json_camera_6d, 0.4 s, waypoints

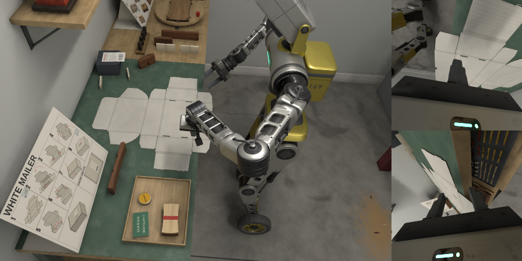R 54 -246 1572, -78 61 13, 55 57 61, 56. L -9 11 1248, -6 36 93, -99 -10 -2, 0. Base. Camera 1082, 4 -64 -77
{"right": {"position": [0.054, -0.246, 1.572], "rotation": [-0.304, -0.549, 0.778, 0.546, 0.569, 0.615], "gripper": 0.056}, "left": {"position": [-0.009, 0.011, 1.248], "rotation": [-0.083, 0.926, -0.368, -0.995, -0.098, -0.022], "gripper": 0.000}, "base": [0.000, 0.000, 0.000]}

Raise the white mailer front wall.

{"right": {"position": [0.047, -0.220, 1.592], "rotation": [-0.307, -0.546, 0.779, 0.544, 0.571, 0.615], "gripper": 0.056}, "left": {"position": [0.017, 0.004, 1.252], "rotation": [-0.077, 0.939, -0.335, -0.997, -0.076, 0.016], "gripper": 0.000}, "base": [0.001, 0.000, 0.000]}
